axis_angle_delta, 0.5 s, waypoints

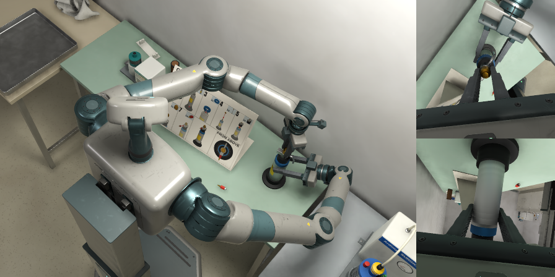R 585 -211 136, -31 89 -34, -94 -33 0, 57. L 587 -218 255, 0 1 -100, -62 -79 -1, 24. Base. Camera -309 -488 1761, 41 30 -86, 67 -74 7

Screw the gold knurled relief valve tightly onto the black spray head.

right position: 0.0 0.0 0.0; rotation: -0.80 0.36 0.47 0.6; gripper: 4.4
left rotation: 0.01 0.01 -1.00 9.3; gripper: 1.0
base: 0.0 0.0 0.0
